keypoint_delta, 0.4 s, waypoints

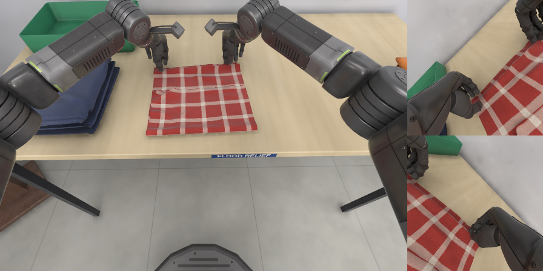R 82 408 573, 0 100 4, -22 -4 97, 0, tips 14 44 123, 22 52 126, 4 52 125, -12 51 122, -28 53 110. L -135 408 554, -1 100 3, -12 3 -99, 18, tips 15 -30 124, 21 -64 126, 4 -63 125, -13 -64 122, -28 -66 109. Base. Head 0 46. Camera 444, 0 83 56, 100 0 0

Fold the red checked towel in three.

R500500500t501502499i500497499m500500500r500499500l500499500 L500520499499501487502500514t500507500i500494500m500493500r500493500l500493500
